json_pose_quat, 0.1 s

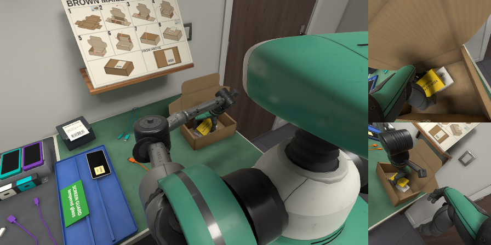R 465 -311 1024, 15 9 -98, 84 52 17, 66, tips 15 6 124, 24 87 126, 7 87 126, -10 40 66, -21 39 60. L 516 -105 884, -11 -6 -99, -92 -38 12, 35, tips 14 -25 123, 21 -75 124, 4 -74 124, -12 -76 121, -28 -90 109. Base. Camera -72 279 1502, 70 -32 -64, -43 -90 -2
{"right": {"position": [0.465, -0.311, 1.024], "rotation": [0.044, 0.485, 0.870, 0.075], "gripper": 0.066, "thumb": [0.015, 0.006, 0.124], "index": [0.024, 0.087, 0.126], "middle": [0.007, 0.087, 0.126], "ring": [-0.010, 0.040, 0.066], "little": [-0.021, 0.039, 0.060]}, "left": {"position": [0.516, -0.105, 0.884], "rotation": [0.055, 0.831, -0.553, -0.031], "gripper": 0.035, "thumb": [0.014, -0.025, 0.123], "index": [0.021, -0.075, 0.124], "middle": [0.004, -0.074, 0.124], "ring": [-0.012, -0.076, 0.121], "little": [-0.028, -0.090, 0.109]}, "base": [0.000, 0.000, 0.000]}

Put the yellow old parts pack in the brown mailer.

{"right": {"position": [0.465, -0.312, 1.024], "middle": [0.007, 0.088, 0.125], "little": [-0.022, 0.039, 0.059]}, "left": {"position": [0.516, -0.105, 0.883], "gripper": 0.027, "thumb": [0.014, -0.028, 0.122], "index": [0.021, -0.069, 0.124], "middle": [0.004, -0.072, 0.124], "ring": [-0.013, -0.076, 0.122]}}
